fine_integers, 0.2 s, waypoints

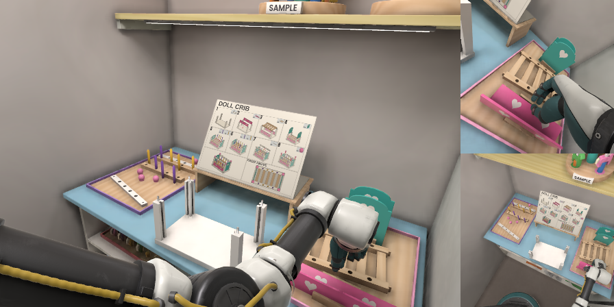R 489 -644 91, 0 0 -100, 96 -28 0, 4, tips 16 38 122, 23 57 124, 6 58 124, -10 40 64, -22 39 58. Base. Camera -82 -495 601, 90 19 -40, 22 -97 3
48887,-64403,9086,-25153,-18779,-75,430,1569,3838,12200,2282,5720,12402,590,5816,12374,-983,4042,6426,-2156,3902,5832,0,0,0

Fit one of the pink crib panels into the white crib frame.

46802,-64479,9962,-25547,-18225,-75,1735,1514,2951,12411,2389,6449,12508,591,6442,12480,-983,4042,6582,-2127,3924,5857,-6,-16,4
